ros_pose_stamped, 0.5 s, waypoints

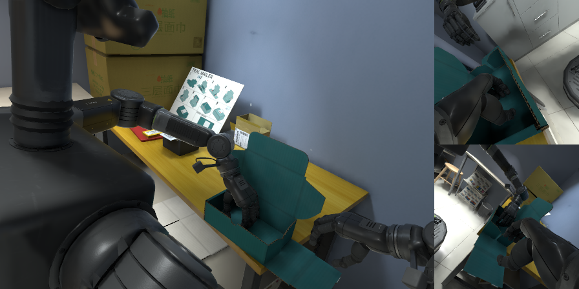R 469 -282 105, 4 38 -93, 4 92 38, 44, tips 15 17 124, 21 76 125, 4 76 125, -12 77 121, -28 79 110. L 479 -32 18, 0 3 -100, 4 100 3, 35, tips 15 -22 124, 21 -72 125, 4 -72 125, -13 -72 122, -27 -74 109. Base. Camera -44 -362 549, 70 57 -43, 67 -74 10
right_pose: {position: {x: 0.4692, y: -0.2818, z: 0.1053}, orientation: {x: 0.023, y: 0.981, z: 0.193, w: 0.016}}
right_gripper: {position: 0.0438}
right_thumb: {thumb_x: 0.0149, thumb_y: 0.0174, thumb_z: 0.1243}
right_index: {index_x: 0.0212, index_y: 0.0765, index_z: 0.1252}
right_middle: {middle_x: 0.0039, middle_y: 0.0760, middle_z: 0.1253}
right_ring: {ring_x: -0.0123, ring_y: 0.0770, ring_z: 0.1213}
right_little: {little_x: -0.0280, little_y: 0.0789, little_z: 0.1096}
left_pose: {position: {x: 0.4789, y: -0.0316, z: 0.0182}, orientation: {x: 0.019, y: 1.000, z: 0.016, w: 0.001}}
left_gripper: {position: 0.0352}
left_thumb: {thumb_x: 0.0150, thumb_y: -0.0216, thumb_z: 0.1242}
left_index: {index_x: 0.0207, index_y: -0.0716, index_z: 0.1253}
left_middle: {middle_x: 0.0038, middle_y: -0.0721, middle_z: 0.1254}
left_ring: {ring_x: -0.0129, ring_y: -0.0724, ring_z: 0.1221}
left_little: {little_x: -0.0272, little_y: -0.0742, little_z: 0.1094}
base: {forward: 0.0000, left: 0.0000, turn_left: 0.000}

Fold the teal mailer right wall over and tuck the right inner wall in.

right_pose: {position: {x: 0.4703, y: -0.2991, z: 0.0700}, orientation: {x: 0.020, y: 0.969, z: 0.246, w: 0.010}}
right_gripper: {position: 0.0443}
right_thumb: {thumb_x: 0.0153, thumb_y: 0.0175, thumb_z: 0.1240}
right_index: {index_x: 0.0212, index_y: 0.0763, index_z: 0.1251}
right_middle: {middle_x: 0.0040, middle_y: 0.0759, middle_z: 0.1249}
right_ring: {ring_x: -0.0126, ring_y: 0.0772, ring_z: 0.1217}
right_little: {little_x: -0.0280, little_y: 0.0791, little_z: 0.1096}
left_pose: {position: {x: 0.4783, y: -0.0293, z: 0.0067}, orientation: {x: 0.018, y: 0.999, z: 0.028, w: 0.000}}
left_gripper: {position: 0.0418}
left_thumb: {thumb_x: 0.0149, thumb_y: -0.0209, thumb_z: 0.1243}
left_index: {index_x: 0.0210, index_y: -0.0850, index_z: 0.1264}
left_middle: {middle_x: 0.0033, middle_y: -0.0715, middle_z: 0.1261}
left_ring: {ring_x: -0.0129, ring_y: -0.0720, ring_z: 0.1221}
left_little: {little_x: -0.0273, little_y: -0.0744, little_z: 0.1094}
